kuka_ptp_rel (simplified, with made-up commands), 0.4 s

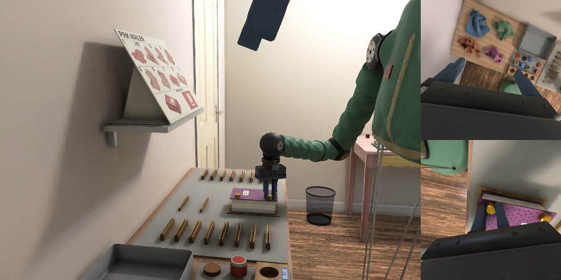R joints 5 39 -33 128 36 -105 119, 484 -217 85, 0 0 -100, 94 33 0, 20. L joints 33 111 -29 105 105 -70 7, 586 762 604, 36 2 -93, 4 -100 0, 110. Torso joints 870. Base. Camera 599 1050 573, 9 -97 -21, -100 -9 -1

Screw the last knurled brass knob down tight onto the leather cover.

R: PTP_REL {A1 -0.10, A2 0.02, A3 0.25, A4 -0.05, A5 0.49, A6 0.16, A7 -0.11}
R: GRIP(33.4)
